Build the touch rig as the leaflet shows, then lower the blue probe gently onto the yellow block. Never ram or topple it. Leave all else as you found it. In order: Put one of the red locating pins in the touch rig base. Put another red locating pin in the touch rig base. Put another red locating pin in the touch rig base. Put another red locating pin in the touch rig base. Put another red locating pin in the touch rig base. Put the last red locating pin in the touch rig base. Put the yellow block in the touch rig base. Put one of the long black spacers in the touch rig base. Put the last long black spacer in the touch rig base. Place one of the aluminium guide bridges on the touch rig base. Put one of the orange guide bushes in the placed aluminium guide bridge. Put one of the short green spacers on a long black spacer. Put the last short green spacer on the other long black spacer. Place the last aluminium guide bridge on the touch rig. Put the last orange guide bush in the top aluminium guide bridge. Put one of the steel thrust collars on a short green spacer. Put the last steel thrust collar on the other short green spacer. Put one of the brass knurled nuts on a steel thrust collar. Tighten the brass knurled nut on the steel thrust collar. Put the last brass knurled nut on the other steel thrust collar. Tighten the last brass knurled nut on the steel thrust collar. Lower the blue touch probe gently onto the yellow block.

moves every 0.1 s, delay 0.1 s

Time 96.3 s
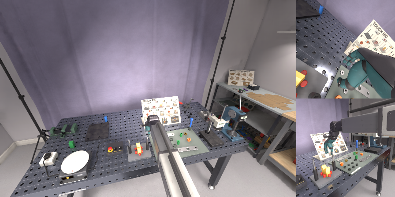C528 R500687445501600497478503598050t515515622i524580623m506580623r491532579l482532570e512634394

R543522523
R544523521501500500500
R544523519502500500500
R544523516
R542521513501499500500
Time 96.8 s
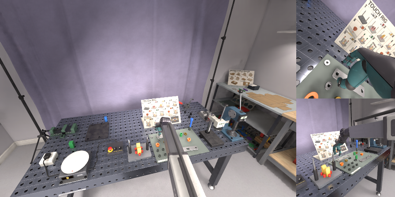C528 R524700456500600499478501598050t515515622i524580623m506580623r491532579l482532570e532646405

R538519510501499500500
R529515507501500500500
R520510504
R510505501
hold
